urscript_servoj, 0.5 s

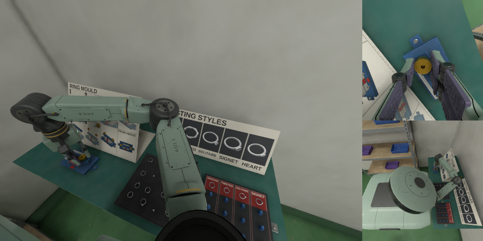R joints -28 96 -80 94 -83 99 -117, 365 515 877, 0 0 -100, -86 50 0, 25. Torso joints 599. Base. Head 20 42. Camera 235 29 1336, 70 25 -67, 34 -94 0
servoj([-0.4845, 1.6708, -1.3978, 1.6338, -1.4556, 1.7365, -2.0476])
rq_move(202)
set_torso([0.599])
set_base([0.000, 0.000, 0.0000])
set_head([0.3487, 0.7315])

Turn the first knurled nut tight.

servoj([-0.4814, 1.7145, -1.4327, 1.6271, -1.4165, 1.6994, -0.9501])
rq_move(255)
set_torso([0.596])
set_base([0.000, 0.000, -0.0001])
set_head([0.3461, 0.7298])
